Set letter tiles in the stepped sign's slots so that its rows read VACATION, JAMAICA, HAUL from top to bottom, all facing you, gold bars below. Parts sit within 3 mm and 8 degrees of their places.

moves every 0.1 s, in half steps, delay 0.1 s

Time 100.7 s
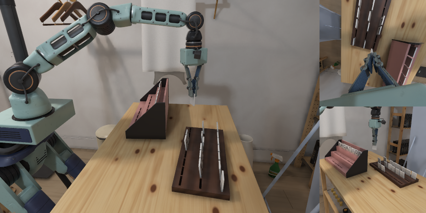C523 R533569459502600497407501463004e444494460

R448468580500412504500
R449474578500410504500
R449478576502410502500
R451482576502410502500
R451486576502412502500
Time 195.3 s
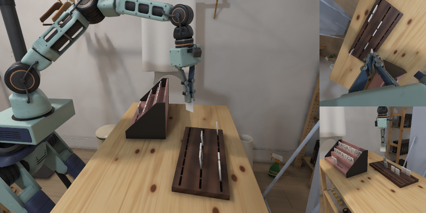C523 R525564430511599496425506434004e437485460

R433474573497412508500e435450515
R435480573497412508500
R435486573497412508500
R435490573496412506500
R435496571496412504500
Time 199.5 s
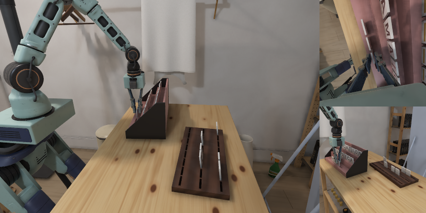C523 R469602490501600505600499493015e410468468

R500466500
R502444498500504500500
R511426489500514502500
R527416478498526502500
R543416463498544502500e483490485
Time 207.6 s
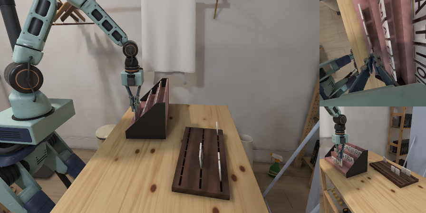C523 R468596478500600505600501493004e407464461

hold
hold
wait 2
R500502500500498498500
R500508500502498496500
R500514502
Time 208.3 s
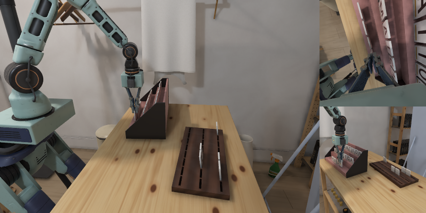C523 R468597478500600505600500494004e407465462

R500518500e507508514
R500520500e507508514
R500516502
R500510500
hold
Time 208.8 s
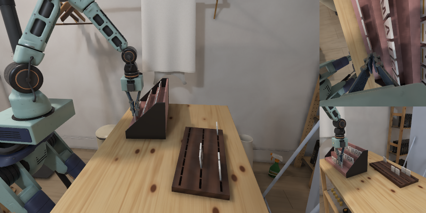C523 R468602479502600505600499494004e409466464

hold
R500500500500500500510
R500500500500500500509
hold
hold
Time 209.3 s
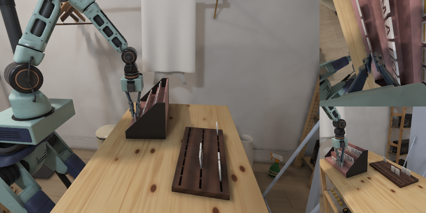C523 R468602479502600505600499494015e409466464

hold
hold
R500494500
R500488500
R500472500
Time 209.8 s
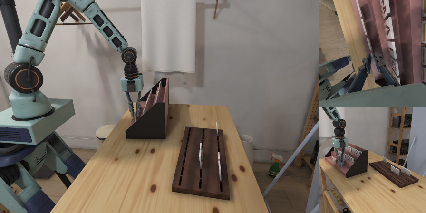C523 R468602479502600505600499494015e409466464

R500454500
R500434498
R496416496
R494428496
R498466498e486490479
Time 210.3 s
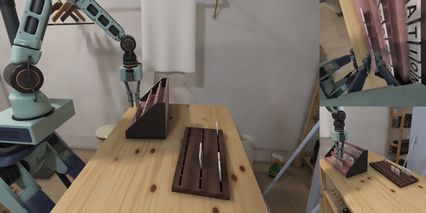C523 R468587478502600506600498494015e401460457

Re505498484
R502502500e509498483
Re509498481
R496478498500500500535
R487440493
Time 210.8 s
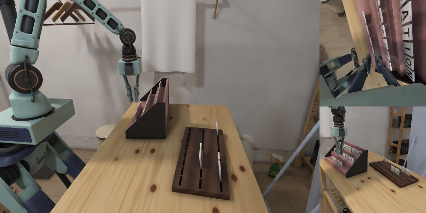C523 R467583478502600506600499494015e400459452

R475420488
R469428484498500500500
R467450484
R467466486
R473480488
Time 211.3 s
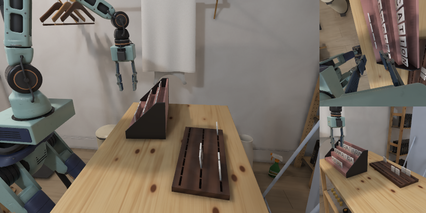C523 R461566475502600505600498494050e387454442

R481492491
R490498495
R496500498500500500500
hold
hold
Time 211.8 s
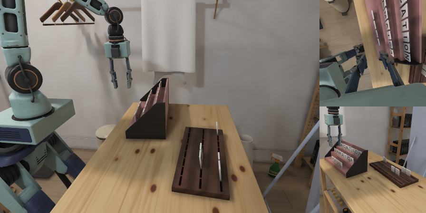C523 R456563473502600505600498494050e383453438

R500500500
hold
hold
hold
hold
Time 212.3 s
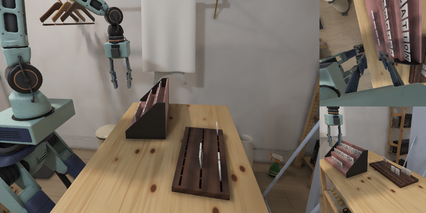C523 R456563473502600505600498494050e383453438

hold
hold
hold
hold
hold
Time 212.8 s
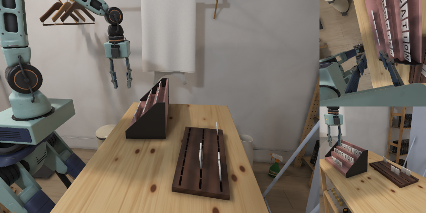C523 R456563473502600505600498494050e383453438

done
